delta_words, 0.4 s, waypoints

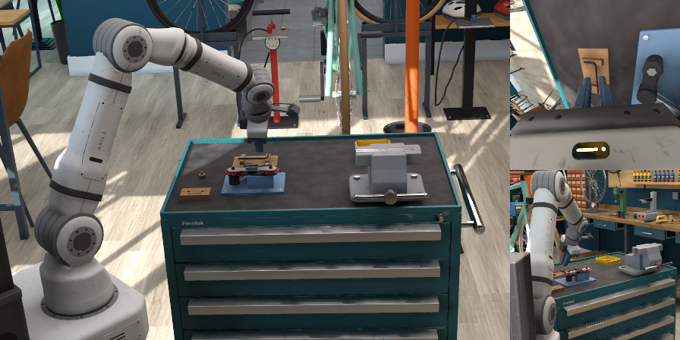R -38 792 1995, -2 87 50, -9 50 -86, 12. Base. Camera 856, -2 40 92, 100 6 0

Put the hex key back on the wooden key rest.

R up 72 near 27 tipaway 0 open 50 B500500500
